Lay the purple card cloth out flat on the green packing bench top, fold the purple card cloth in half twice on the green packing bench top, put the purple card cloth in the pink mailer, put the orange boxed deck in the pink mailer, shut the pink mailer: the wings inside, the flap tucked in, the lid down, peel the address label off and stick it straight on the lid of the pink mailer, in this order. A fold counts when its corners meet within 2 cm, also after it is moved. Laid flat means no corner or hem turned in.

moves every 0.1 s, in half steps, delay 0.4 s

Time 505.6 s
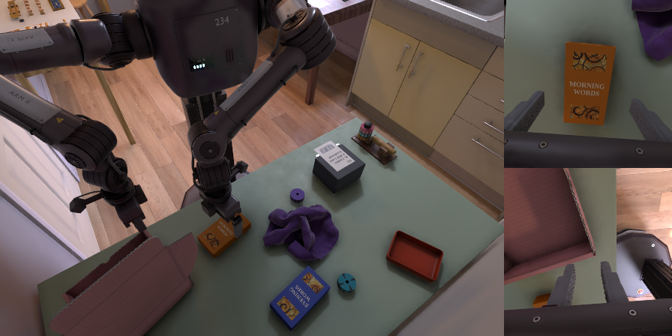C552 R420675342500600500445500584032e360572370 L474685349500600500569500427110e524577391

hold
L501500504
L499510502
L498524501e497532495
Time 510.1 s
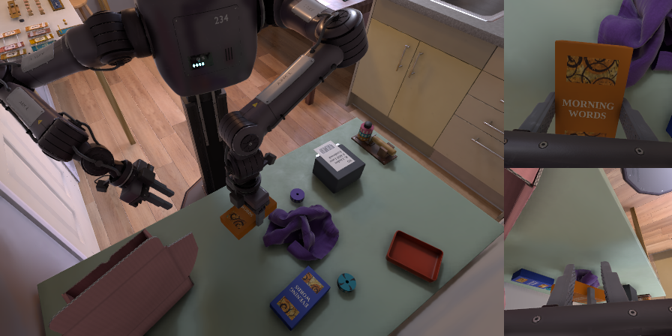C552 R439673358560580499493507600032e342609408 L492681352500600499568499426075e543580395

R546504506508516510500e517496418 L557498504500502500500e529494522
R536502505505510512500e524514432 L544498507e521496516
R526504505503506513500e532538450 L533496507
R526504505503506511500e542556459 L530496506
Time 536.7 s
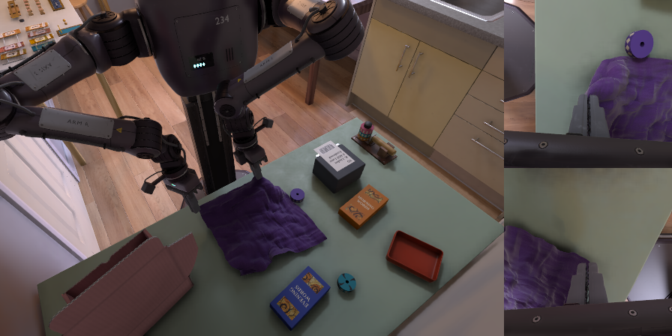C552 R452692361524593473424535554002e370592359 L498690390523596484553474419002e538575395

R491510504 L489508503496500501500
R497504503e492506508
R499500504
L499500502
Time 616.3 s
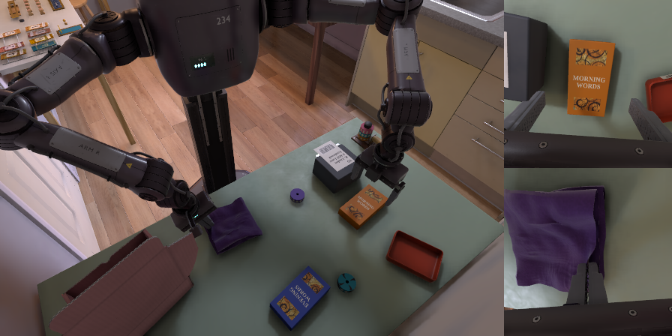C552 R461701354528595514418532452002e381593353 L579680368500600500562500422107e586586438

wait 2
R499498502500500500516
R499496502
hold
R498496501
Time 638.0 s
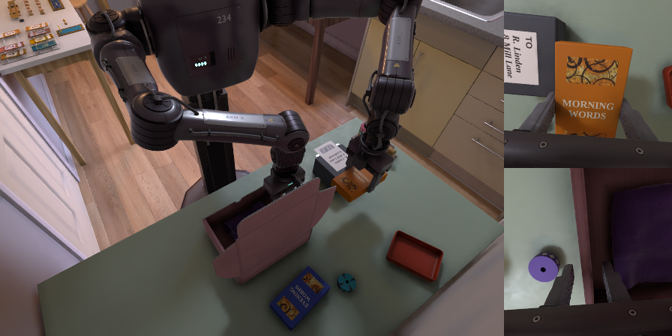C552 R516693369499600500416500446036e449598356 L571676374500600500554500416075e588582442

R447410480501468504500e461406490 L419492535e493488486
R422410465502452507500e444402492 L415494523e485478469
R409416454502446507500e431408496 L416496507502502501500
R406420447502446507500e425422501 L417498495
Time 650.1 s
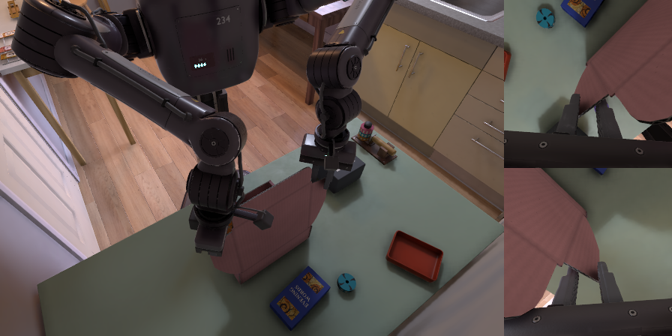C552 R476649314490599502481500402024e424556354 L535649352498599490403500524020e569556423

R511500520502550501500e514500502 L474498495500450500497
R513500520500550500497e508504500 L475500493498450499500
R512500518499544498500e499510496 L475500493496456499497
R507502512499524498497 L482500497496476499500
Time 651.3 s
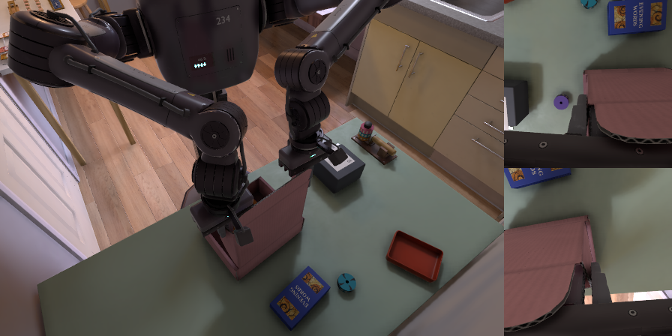C552 R480649322495600507416500445008e420559353 L526650351506599490415500448003e564559415

R497500503498500499497 L498498501498500499505
R497500505497502497500 L497500503497498497500
R494502507495504495500 L495500505495496497500
R491504510491504494505 L494500507489494493500
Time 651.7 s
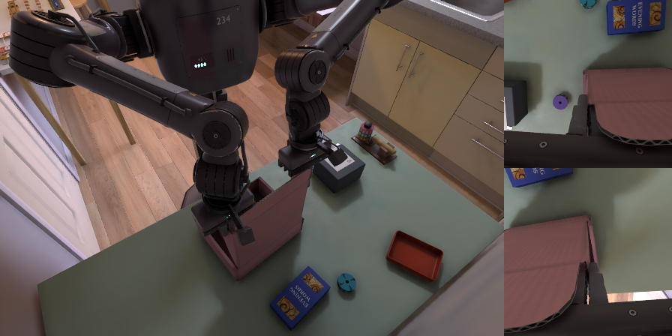C552 R480649322495600507417500444002e420559353 L526650351506599490415500448002e564559415

R491506512488504491500 L492502506486494490500e488484499
R490508514487504488500 L492504508486492490500e482476499
R490508514487504488500 L492504508484492490500
R490510514487506488500 L492506508484492490500
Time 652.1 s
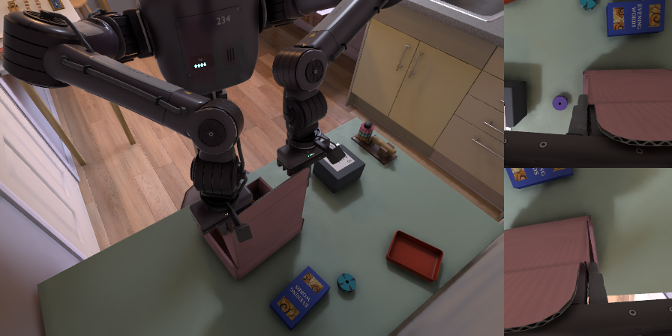C552 R480650323497600505417500445002e417559352 L525650352508599488415500447002e564559415

R493512513487506488500 L494506507484492490500
R493512513486504490500 L494508507484494492500
R493514513488504491500 L496510507484496492500
R493518513488504489500 L497512505484498490500
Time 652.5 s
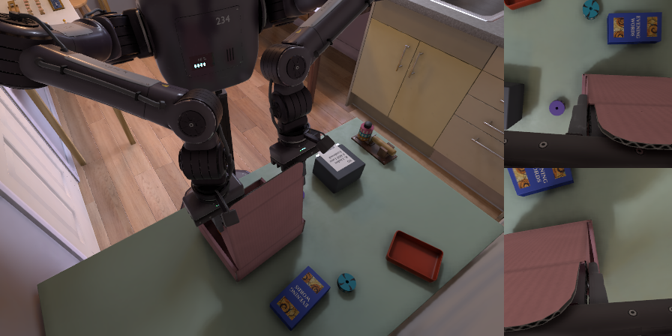C552 R478651325504600496416501446002e407559352 L524650353515597479418500443002e562555416

R495520511486504490500 L499514504484498490500
R494522509488504491500 L497516505486500490500
R496520509490502491500 L499516504488502491500
R496518507493502494500 L499514502491502494500
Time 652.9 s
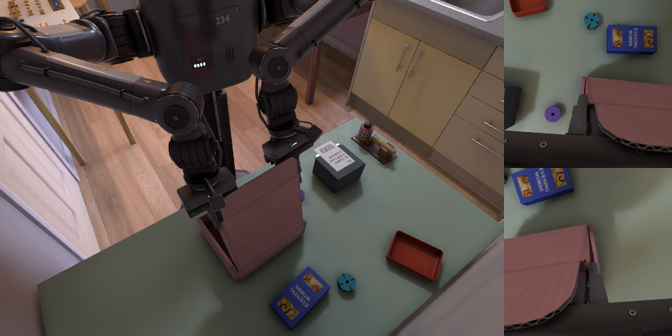C552 R476652328513598483414503449002e398561353 L522651355524592467420499439002e560555414

R499514502497502497500
L501508498500500500500
R500510500
hold
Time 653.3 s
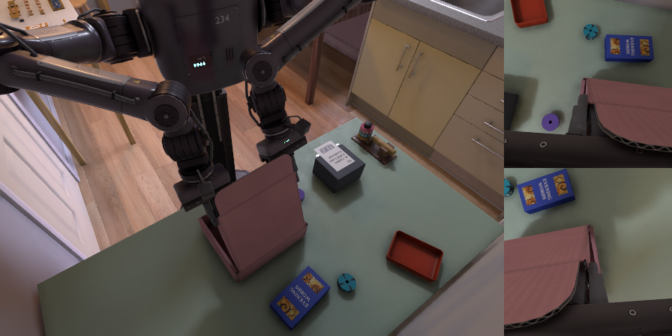C552 R475655331520594472413504450002e392563354 L521653357530585457420498440002e556555411

hold
hold
hold
R500512500500500500500 L501508498498498499500
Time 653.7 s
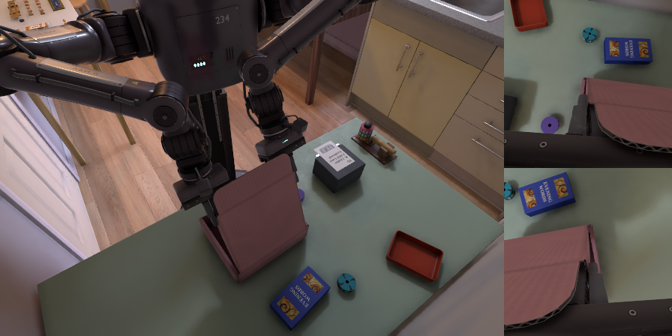C552 R474656331522593470413504451002e391564354 L521654357532584455420498440002e555555411

R499514502499500498500 L500510500496498499500
R499518502495500495500 L499512502493500496500
R497520503491500494500 L499516502489500493500
R497522505487502493500 L497518503487498493500e463500476
R499522504488502491500 L499518504487498493500e453496475
R499524504488500491500 L499518502488498491500e451500475
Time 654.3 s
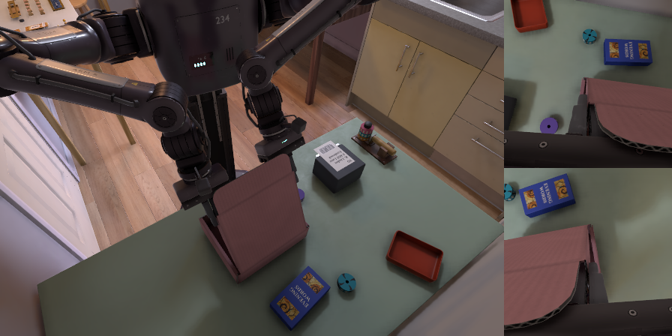C552 R474656331523592468413505451002e390565354 L521654357533582453420498440002e554555410

R499524504487500493500 L499518502488500491500e450504477
R501524502489500493500 L502518501487500493500e448506478
R501524502490500491500 L502518501487498493500e444508477
R501524502488500491500e482536497 L502518501488498491500e440514476
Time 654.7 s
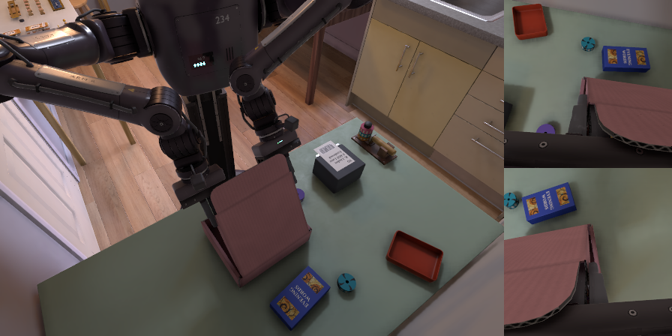C552 R474659332529587459413506451002e387567354 L520657358538575445420497440002e546555405

R501524502487500493500e482544499 L501518502488500491500e440520478
R502524501488500491500e481542501 L502518501488498491500e446526478
R502522501488500491500e481538503 L502516501487498493500e454530480
R501518502491500494500e483530504 L502512501491500496500
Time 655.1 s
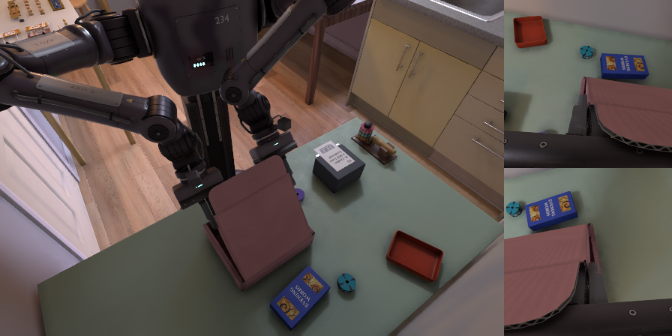C552 R474663333534580451413507451002e384572354 L520660358542566438419496441002e534556400

R501512502495500497500e486524505 L501508502495500497500
R501508502e494514500
hold
hold
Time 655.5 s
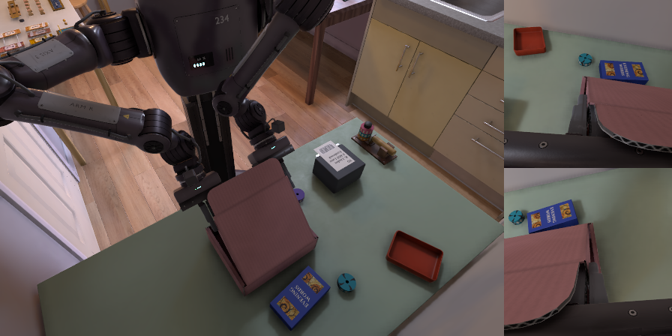C552 R473667333539571442413508451002e380580354 L520664358546556431419495442002e521561395

hold
L501500502502498501517
hold
hold
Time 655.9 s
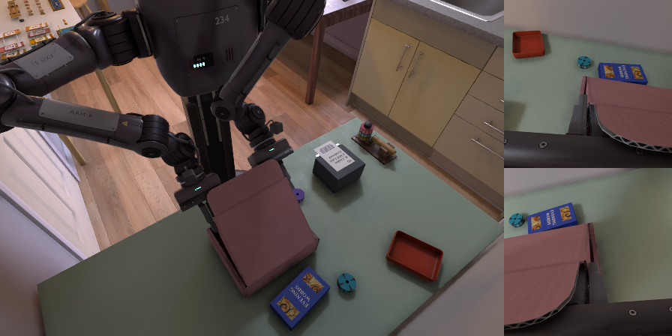C552 R473668333540569440413508451002e378583354 L520665358547553429418495442002e518564394

hold
hold
hold
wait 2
L501502504502500501500
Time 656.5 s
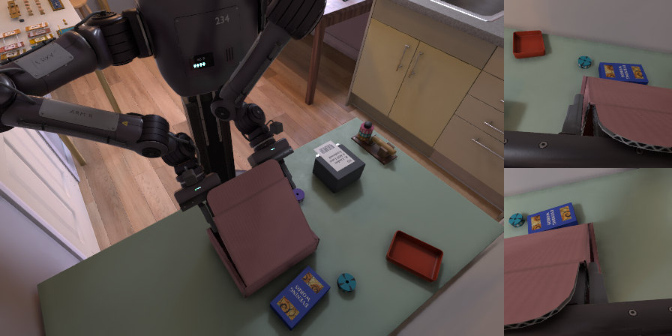C552 R473668333540569440413508451002e378583354 L520665358547553430419496442019e518564394

L497508510504500501500
L492516514508502502500
R502504501 L489522520512504503500
L490524522512504503500
L491520518510504503500
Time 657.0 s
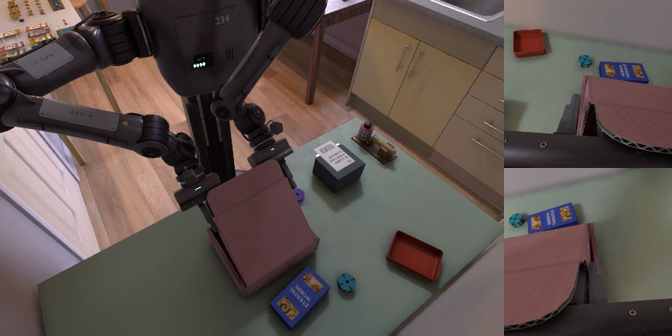C552 R473668333540569440413508451002e378583354 L519665359547554430419496442019e518563394

L495512511506502502500
L498504506
L499500502502500501497
hold
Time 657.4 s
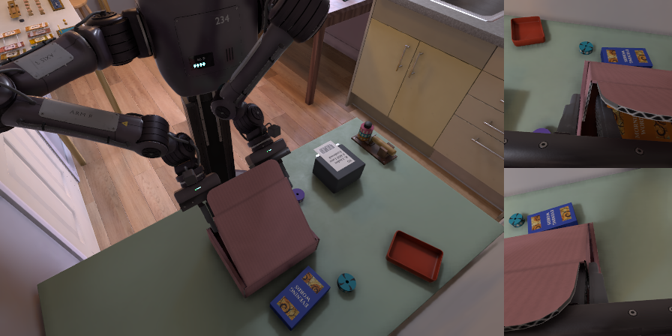C552 R473668333540569440413508451002e378583354 L517670362544560434417499444019e519565394

L501498502
hold
L501498502498500499497
hold
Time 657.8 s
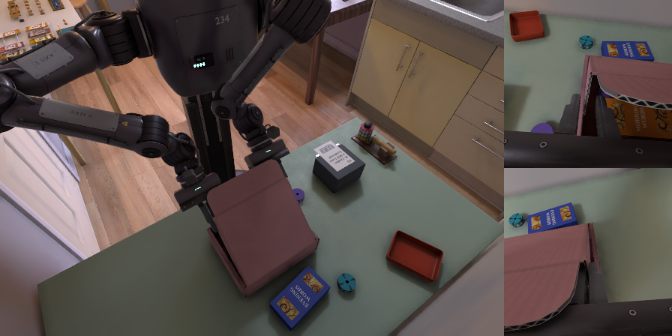C552 R473668333540569440413508451002e378583354 L516671363544562435417500444019e520565394

L501500502500500500497
hold
L501500502499500502497
hold
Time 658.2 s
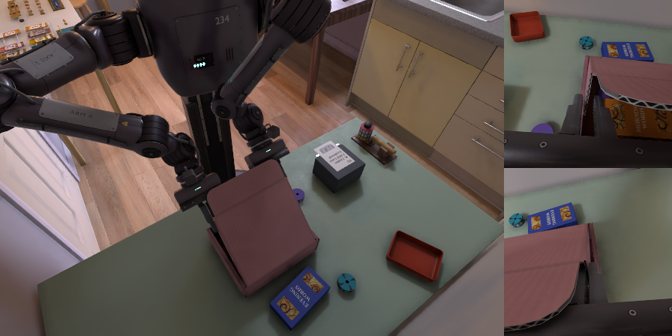C552 R473668333540569440413508451002e378583354 L517671363544562435417500444013e520565394

L500500500500500500497
hold
hold
hold
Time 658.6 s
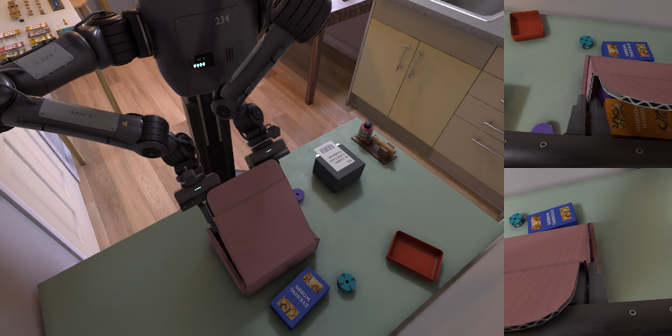C552 R473668333540569440413508451002e378583354 L517671363543562435417499444005e520565394

hold
L501498502500500500506
hold
hold
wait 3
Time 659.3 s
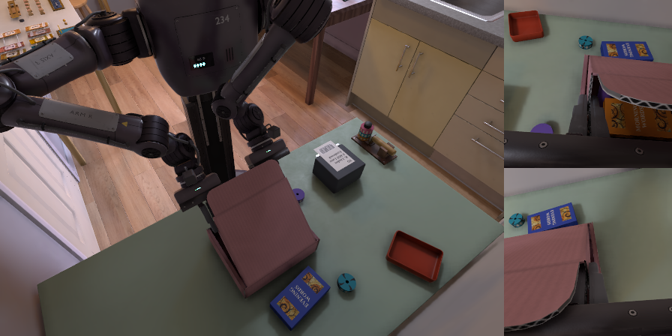C552 R473668333540569440413508451002e378583354 L517671363543562434416500445002e520565394

hold
hold
L503500503
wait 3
R501504502502500501520
hold
hold
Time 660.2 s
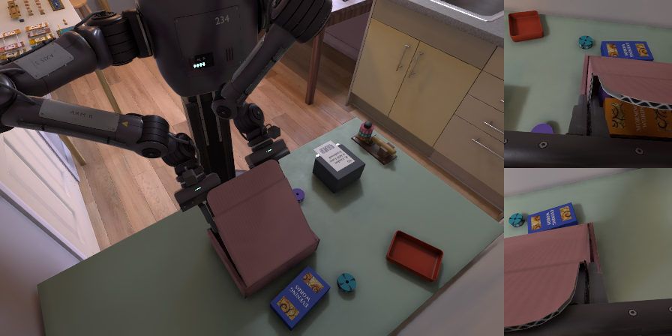C552 R473668333540569440413508451002e378583354 L517671363543562434416500445002e521565394

hold
L501498502
R501498502
R498492506e491508504
R494484515e480514511
R485474527e476506514
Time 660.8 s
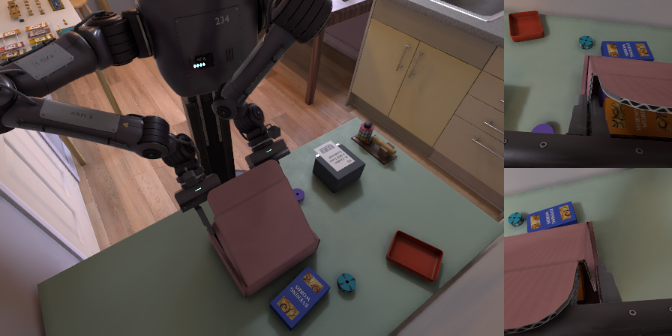C552 R473669333540569440413508451022e378583354 L517671363543562434417500445002e521565394

R478464538e473498516
R474464528
R471476509
R465480491
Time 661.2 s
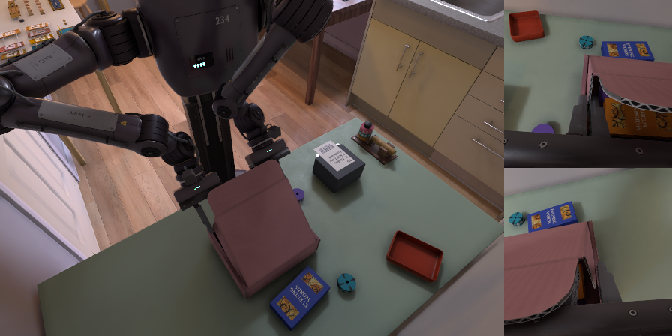C552 R473668334540570440413508451022e376585355 L517671363543562435417500445002e521565394

R458468479
R476448467
R513428458502502501500
R543430468513512499540
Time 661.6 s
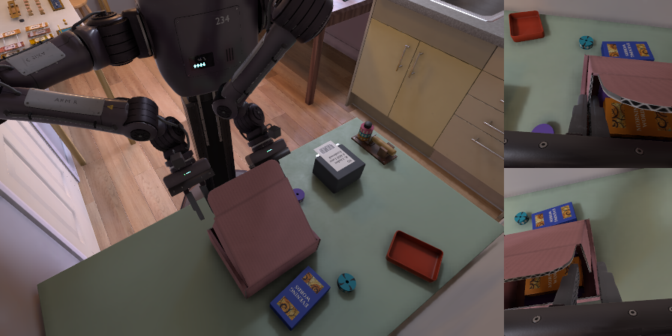C552 R467661339540569440413508451022e368584361 L517671363543562435417500445002e521565394

R557450494529526499540
R561464518539538500540
R567468536550550499540e633420458
R572470550558560499540e634402485
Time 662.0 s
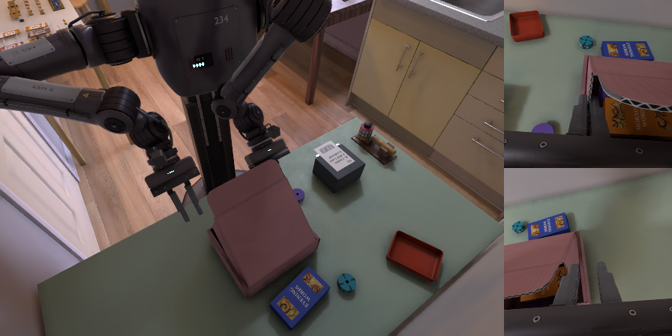C552 R462650332540570441413509451022e362582366 L516671363543562435417500445002e521565394

R572478558558560501530e627410506
R571488562551556503500e611444508
R564500562544552505500e605468509
R555508560535546507500e592490505
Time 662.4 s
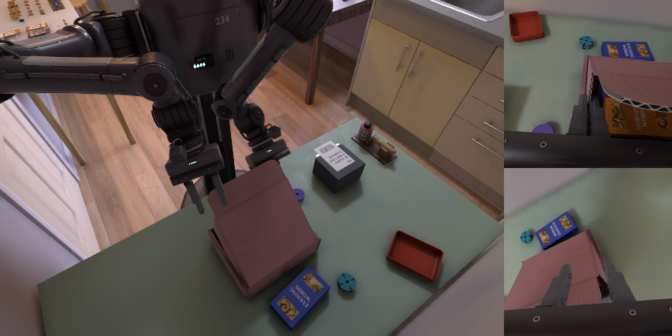C552 R476641333527585455404520481049e387566354 L517671363543562435417500445002e521565394

R535512542521528506500
R515514521510512503500
R502508507
hold
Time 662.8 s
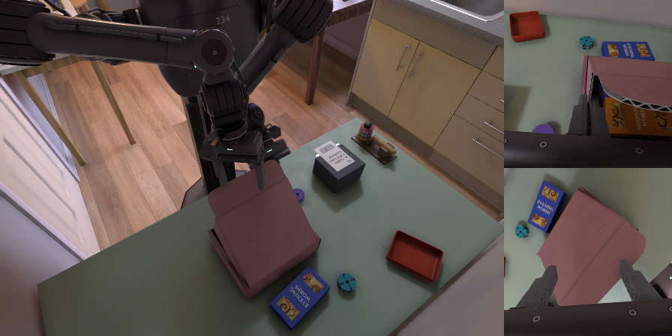C552 R490638344512597480405517526079e413551356 L517671363543562435417500445002e520565394

hold
hold
R501506502498498499500 L499500502500500500490
R501514502
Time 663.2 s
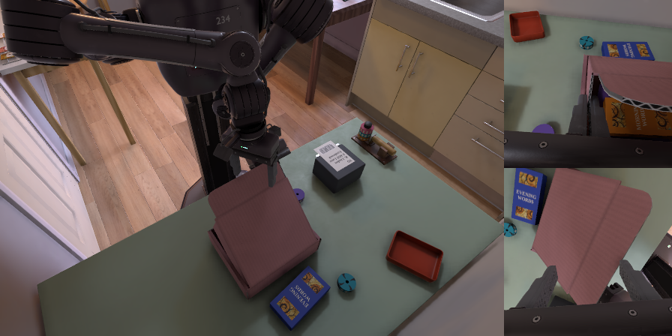C552 R496641351505600492411508545079e421553356 L517671363543562435417500445002e520565394

R501520504496498499500
R498522506494498498500
R496522509495498497500
R495520511493500494500
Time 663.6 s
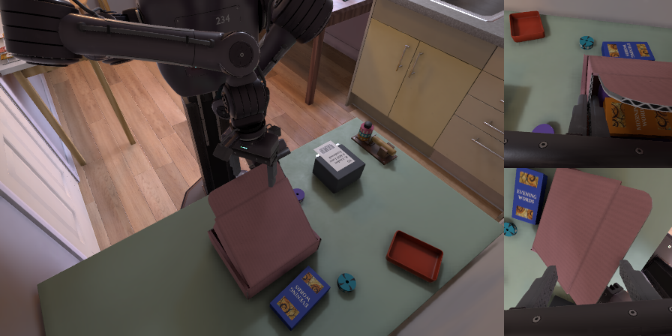C552 R496642351506599492411509545079e421553356 L517671363543562435417500445002e520565394

R496516509493500496500
R496514507495500497500 L499498502499500502520
hold
R499504504
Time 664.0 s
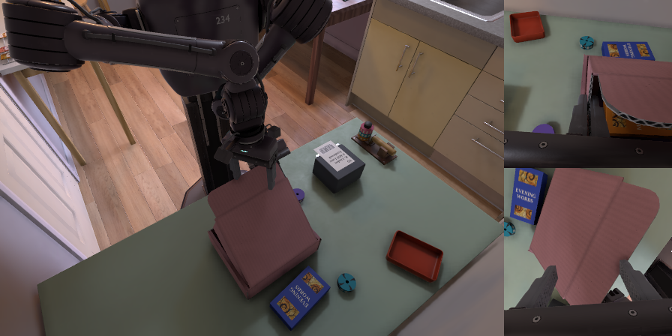C552 R496646353507599489410511543079e421555355 L517671363544562435417500445002e520565394

hold
hold
hold
L498498506502500501500
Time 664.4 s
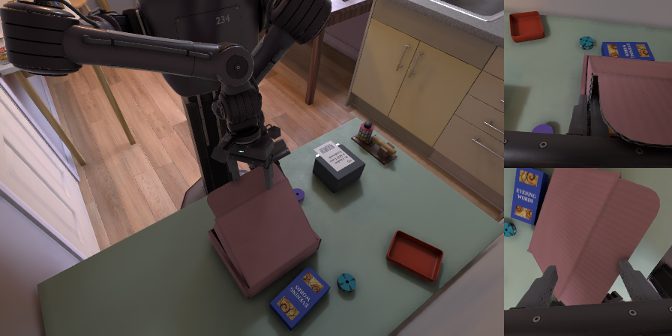C552 R495649354509598485411515543079e420556354 L517671363543562434417500445002e520565394

L492494514507500504500
L485488527512500509500
L477480540514500510500e520462518
L474474545514500510500e515454521
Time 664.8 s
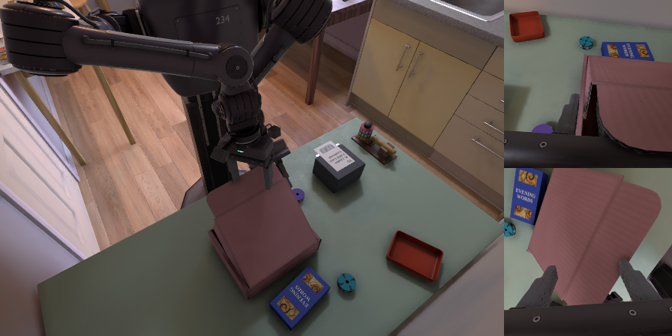C552 R495649354509598485411515543079e420556354 L517671363543562434417500445022e520565394

R499500502497500497500 L493478535512500509500e538464522
R499498502495500497500 L521488524512500511500e572470527
R501496502493500496500 L545490524514502518500
R503496503491500494500 L559486528517504523500
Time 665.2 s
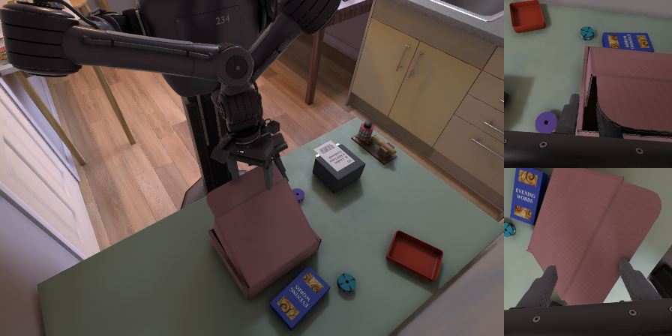C552 R495649354509599486411515543079e420556354 L514668368540569439417500445022e524560396

R503496503489500493500 L557486521522504528500
R501496504489500493500 L544486505523504531500
R499496504489500493500 L539484492524506533500
R498494501488500491500 L543484484528506536500e604546618
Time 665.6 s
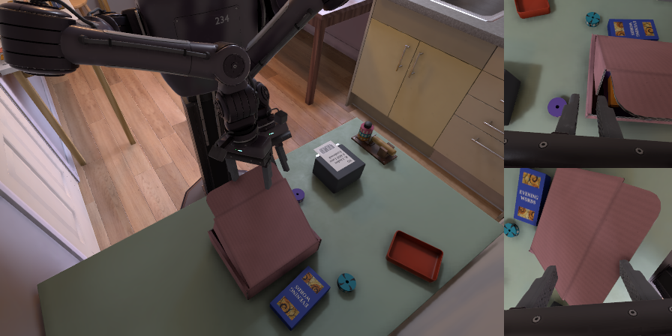C552 R494649354511598483411517542079e419555354 L515665374534577446416498445022e539552404

R498494501490500491500 L547484477527506538500e583568594
R498496501493500496500e499494504 L548492467524506533500e554566547
R498498501495500497500e503492503 L544502449520506526500e527560499
L539520423514504518500e506560454
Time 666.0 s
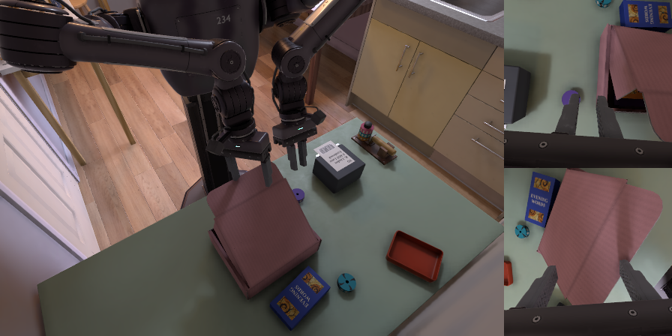C552 R495648354516596476412525541079e417555354 L527662376514590458416488446022e571551431

L536534402508502510500e484546426
L532540393505500505500
L526540393503500503540
L511542404501500502540
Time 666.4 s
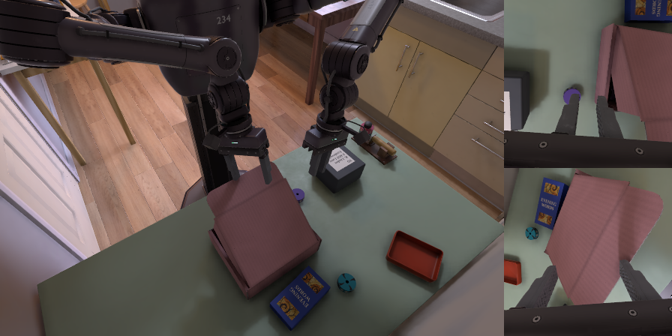C552 R495647355520593469413532538079e416553355 L539660368485596478419475447022e584564443

L491542415499500502540
L471542430500500500540
L451544442498500499540
L438546451498500499540
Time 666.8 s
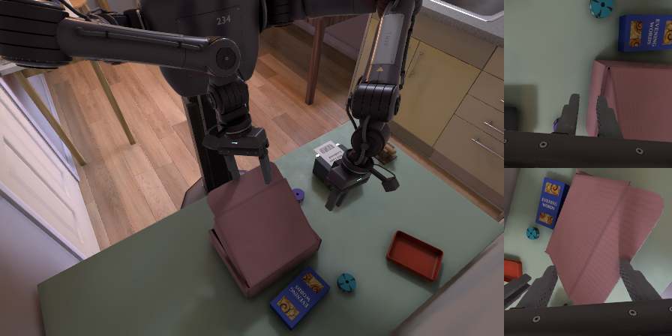C552 R495647355521593469414532539079e416553355 L547669345478596484420473446022e578573425

L434546458499500498540
L437544463499500498528
L444544471
L455540484
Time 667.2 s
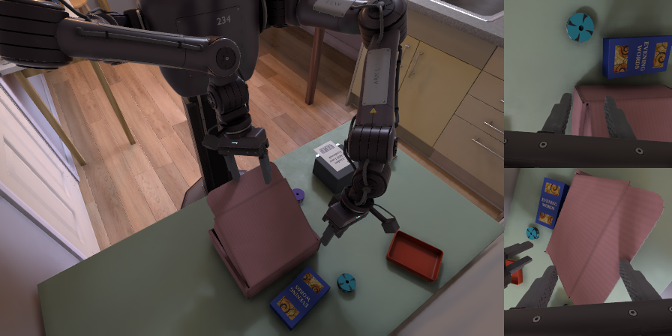C552 R495647355521593469414532539079e416553355 L542679329476596485421472446049e566581409

L466532495
L481518503
L490508508
L496500507
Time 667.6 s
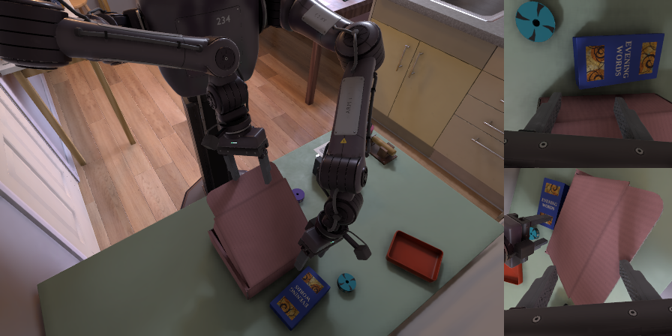C552 R495647354521593469414532539079e416553355 L530689321477596485420472447067e554590400

hold
hold
hold
R499500502495500497500
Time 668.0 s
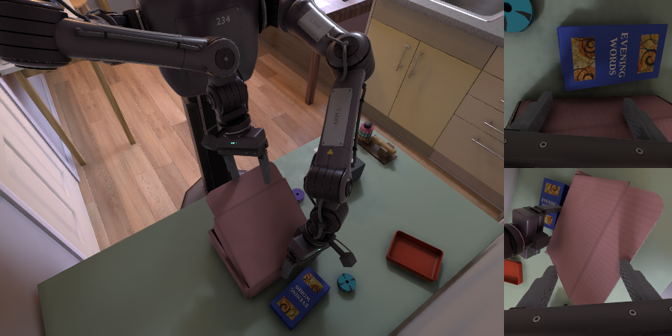C552 R495647354521593469414532539079e416553355 L523695319477596485420472447090e551594398

R499500504489500493500
R496502507482500489500
R496504509477502486500
R496504507473502483500
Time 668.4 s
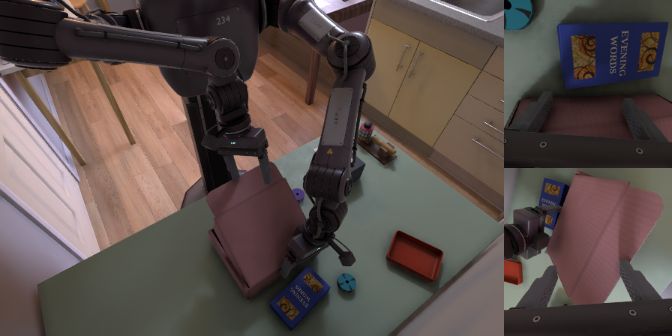C552 R495647354521593468414533539079e416553355 L523695320477596484420472447090e551594398

R497506505472500480500
R499512504475500483500 L499500504
R502520501479500486500
R507530496486500490500e538518496
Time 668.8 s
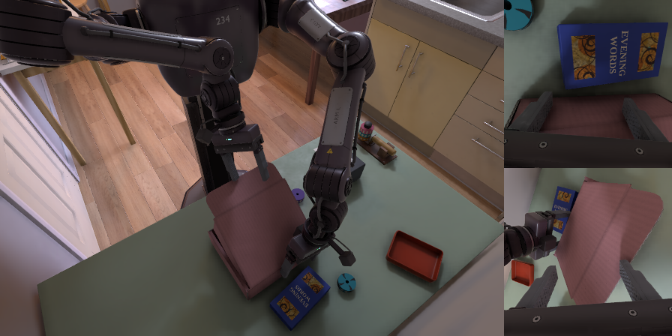C552 R494647356529585455418545534079e418553356 L523695320477596484420472447090e551594398

R511538488495500495500e521524491
R512538485506500502500
R510528486513498507500
R504518491513498507500
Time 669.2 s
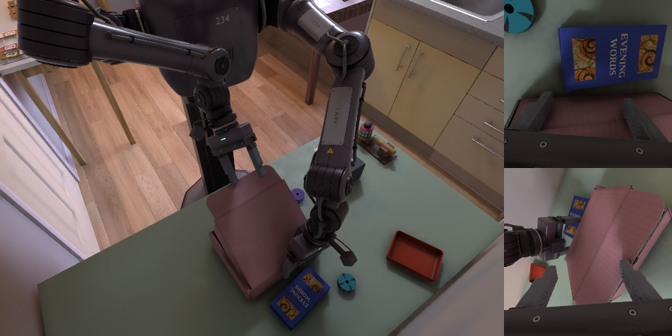C552 R492649357536574443423558526080e425553356 L524694319477596484420472447090e551594398

R503512495511500507500
hold
hold
hold
